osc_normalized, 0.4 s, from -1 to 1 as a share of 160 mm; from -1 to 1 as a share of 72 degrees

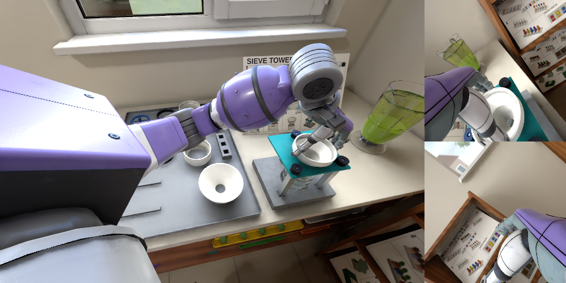R 264 -315 94, 98 21 0, 21 -98 0, 96, tips 15 -12 123, 21 106 124, 4 106 125, -13 107 122. L 530 103 180, -1 3 -100, -88 47 2, 96, tips 15 12 123, 21 -99 125, 4 -100 125, -12 -96 122. Base. Head 50 46. Camera 148 61 500, 45 53 -72, 76 -65 0

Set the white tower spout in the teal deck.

[0.000, 0.000, 0.000, 0.000, 0.000, 0.000, -1.00, 0.000, 0.000, 0.000, 0.000, 0.000, 0.000, 0.000, 0.000, 0.000, 0.000, 0.000, 0.000, 0.000, 0.000, 0.000, 0.001, 0.002, 0.001, -1.00, 0.001, 0.127, -0.028, 0.010, -0.074, -0.009, -0.005, -0.061, -0.005, -0.005, -0.023, -0.002, 0.000, 0.000, 0.000, 0.000, 0.000]
